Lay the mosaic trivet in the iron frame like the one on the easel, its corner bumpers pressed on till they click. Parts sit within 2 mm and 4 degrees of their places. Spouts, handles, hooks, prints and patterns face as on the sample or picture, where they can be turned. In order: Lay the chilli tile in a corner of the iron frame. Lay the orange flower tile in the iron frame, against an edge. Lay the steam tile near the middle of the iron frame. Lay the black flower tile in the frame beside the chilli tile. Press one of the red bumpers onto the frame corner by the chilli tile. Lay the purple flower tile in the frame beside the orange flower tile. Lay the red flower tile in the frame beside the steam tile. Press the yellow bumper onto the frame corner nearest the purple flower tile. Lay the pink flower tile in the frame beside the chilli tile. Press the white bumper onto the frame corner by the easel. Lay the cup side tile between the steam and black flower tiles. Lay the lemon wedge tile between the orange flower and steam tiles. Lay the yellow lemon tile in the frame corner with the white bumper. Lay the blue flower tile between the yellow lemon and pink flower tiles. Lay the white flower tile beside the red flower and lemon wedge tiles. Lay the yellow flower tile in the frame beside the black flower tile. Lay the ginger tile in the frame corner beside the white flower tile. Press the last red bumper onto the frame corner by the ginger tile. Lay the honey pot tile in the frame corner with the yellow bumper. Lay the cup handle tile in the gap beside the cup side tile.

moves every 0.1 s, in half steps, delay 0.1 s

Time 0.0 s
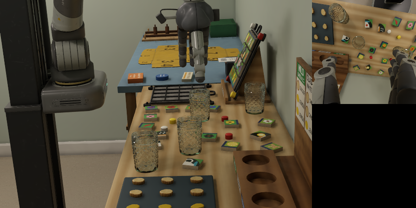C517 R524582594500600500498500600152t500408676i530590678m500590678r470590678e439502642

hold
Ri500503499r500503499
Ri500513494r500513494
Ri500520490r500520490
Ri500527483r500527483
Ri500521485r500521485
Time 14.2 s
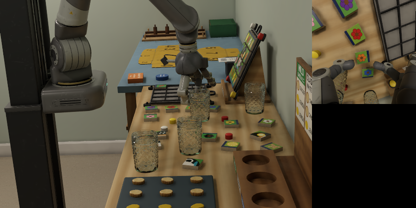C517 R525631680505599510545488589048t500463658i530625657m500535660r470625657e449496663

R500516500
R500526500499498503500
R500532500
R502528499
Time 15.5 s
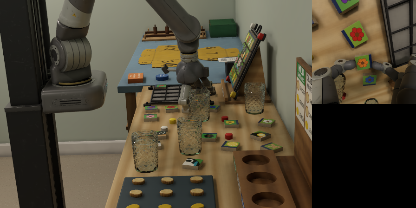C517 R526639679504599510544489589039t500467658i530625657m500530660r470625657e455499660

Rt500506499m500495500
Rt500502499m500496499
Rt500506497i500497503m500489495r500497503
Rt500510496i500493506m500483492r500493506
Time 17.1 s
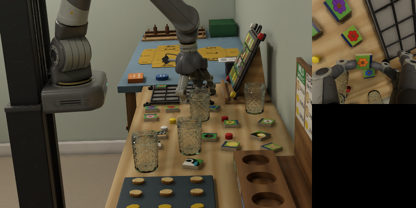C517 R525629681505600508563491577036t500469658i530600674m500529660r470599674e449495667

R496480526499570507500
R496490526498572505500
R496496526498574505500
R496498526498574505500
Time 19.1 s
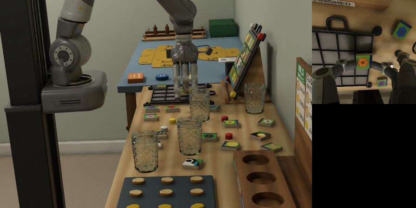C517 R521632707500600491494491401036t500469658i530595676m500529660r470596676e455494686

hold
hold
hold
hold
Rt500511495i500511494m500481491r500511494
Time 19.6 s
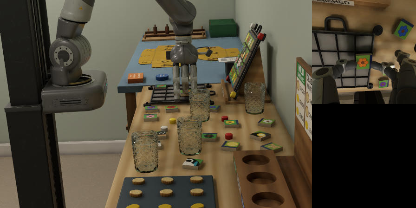C517 R521632706500600491494491401036t500469658i530595676m500529660r470596676e455494686

hold
Ri500510494r500510494
Ri500510494r500510493
Ri500510493r500510493
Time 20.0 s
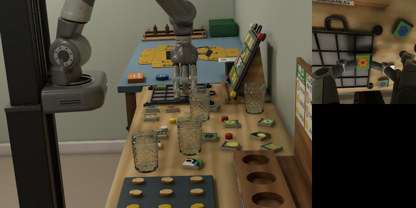C517 R521632706500600491494491401036t500469658i530610668m500529660r470611667e455494686

Ri500510493r500510493
Ri500510493r500510493
Ri500508494r500509493
hold
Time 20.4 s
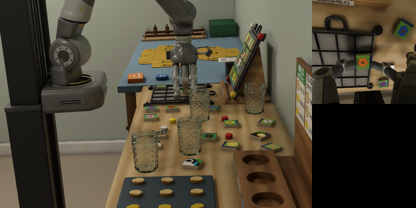C517 R521632706500600491494491401036t500469658i530620660m500529660r470623659e455494686

hold
R498502501498504501500
R496504502498508501500
R497508503498508501500
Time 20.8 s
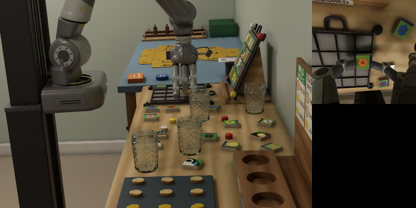C517 R521632707499600490492490401036t500469658i530622659m500529660r470624657e455495686

R496512502498506501500
R498514501500504500500
R498514501
R500508500
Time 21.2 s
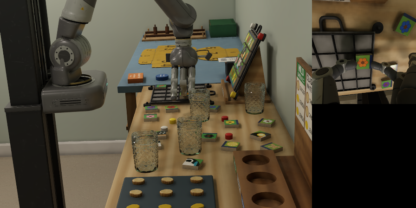C517 R520635707499599490488490401036t500469658i530622659m500529660r470625657e458496686

R500502500
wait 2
Rt500508497i500503498m500485494r500502498
Rt500503499i500501499m500495498r500501499
Rt500499500i500499501m500501500r500499500
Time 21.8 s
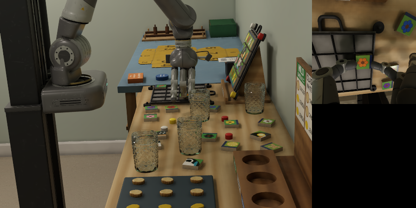C517 R520636707499600490488490401036t500469658i530624657m500529660r470625657e458496686

Rt500498500m500502500
Rt500496500m500504500r500501499
Rt500494500m500506500
Ri500501499m500504500
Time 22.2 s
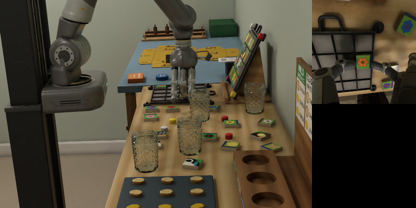C517 R520635707499600490488490401043t500466658i530622659m500532661r470621660e458496686

Rt500497500
Ri500502498
Rr500503497
R500498500r500504497
R499486498
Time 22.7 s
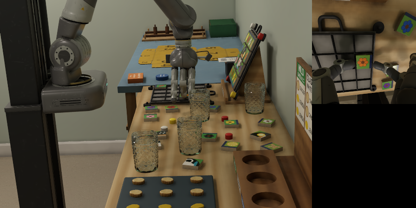C517 R520635707499599490488490401048t500463658i530624657m500534661r470623659e458496686

R498470495500502500500r500502498
R486456478500512500500
R472450456502524499500
R458458429501534497500
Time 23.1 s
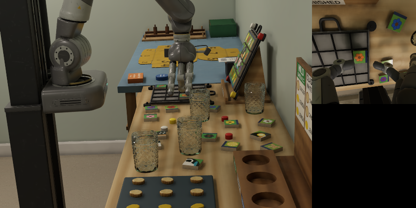C517 R517627702499600491479491403048t500463658i530624657m500534661r470625657e447492687

R450472411501544497500
R450484402502548499500
R454492396502550499500
R460496393502550499500
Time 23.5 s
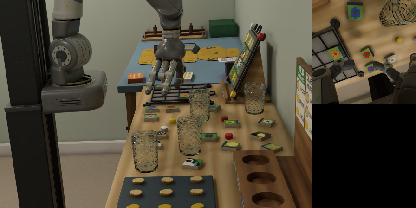C517 R506622681498600493446493416048t500463658i530624657m500534661r470625657e432489688

R464498393502550499500
R468500392500550500500
R471502390500550500500
R477500388500550500500
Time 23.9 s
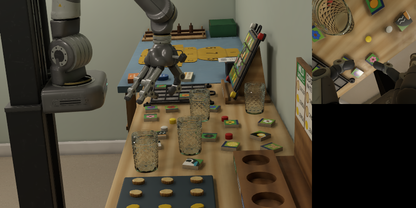C517 R499622657497600496419495442048t500463658i530624657m500534661r470625657e430489686

R482500385500550500500
R489504385498550501500
R493512390499550503500
R497522399499544503500
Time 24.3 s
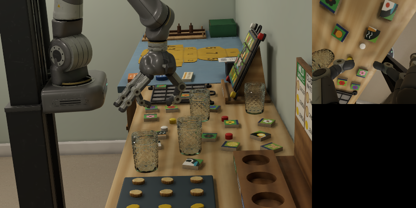C517 R496623632496600499403495477048t500463658i530624657m500534661r470625657e438491677

R500532415498536501500
R501534447498522501500e531514456
R502530475498510501500
R501518493
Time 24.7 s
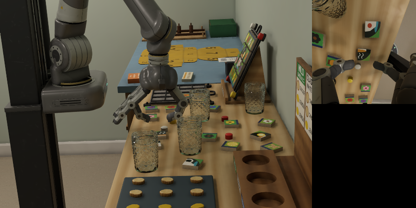C517 R496630619494600500400494496048t500463658i530624657m500534661r470625657e445494667

hold
R501500502499500498500
hold
hold
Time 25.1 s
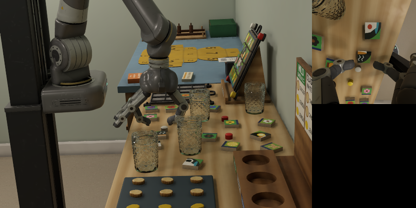C517 R496631619495600500400495496048t500463658i530624657m500534661r470625657e446494667

hold
R500506500500502500500
R497514499500504500500
R497526499500504500500
R497534499
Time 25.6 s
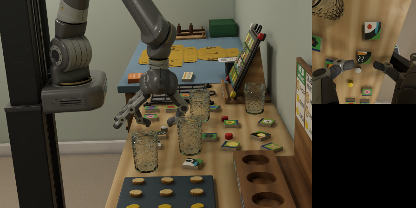C517 R496633619495600500400495498048t500463658i530624657m500534661r470625657e447495666

R499530498
R500520500
R500510500
hold
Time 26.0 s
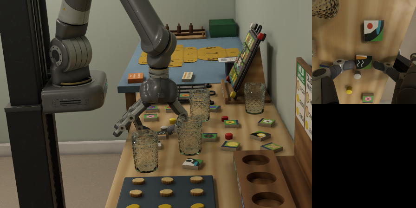C517 R495639619495600500400495499048t500463658i530624657m500534661r470625657e450496663

hold
hold
Rt500504500m500496500
hold
Rt500504500m500495500
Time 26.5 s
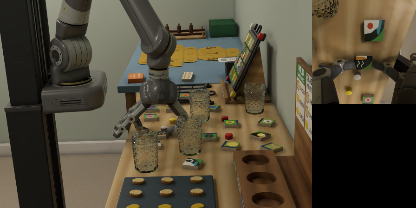C517 R495639619495600500400495499043t500465658i530624657m500532661r470625657e450496663

Rt500504500m500494500
Rt500506500m500494500
Rt500501499m500499499
Rt500503498i500498502m500495497r500497502
Ri500495505m500494497r500495505
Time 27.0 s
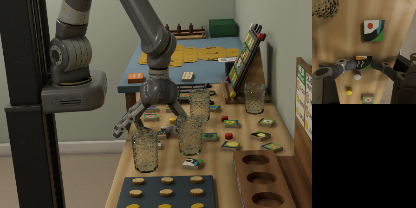C517 R495639619495600500400495499037t500468658i530624657m500528660r470624658e450496663

Rt500503499i500494505r500494505
Rt500503499r500494505
hold
Ri500497502r500497502
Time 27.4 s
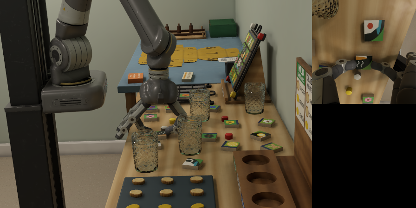C517 R495639619495600500400495499036t500469658i530617663m500528660r470616664e450496663

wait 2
R500492500
R501478502
R501458513500494500500t500504499i500499501m500494499r500499501
R503444531500484500500i500497502m500494498r500498502
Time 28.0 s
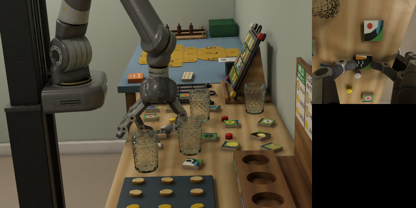C517 R495636619495600500400495498035t500469658i530616664m500528660r470615664e447495666

R505448561502466499500t500505498i500496503m500492497r500497502
R506466589504448500500t500506498i500496503m500491497r500496502
R507484604504436500500
R507496606504428500500t500507497i500496502m500490496r500497502
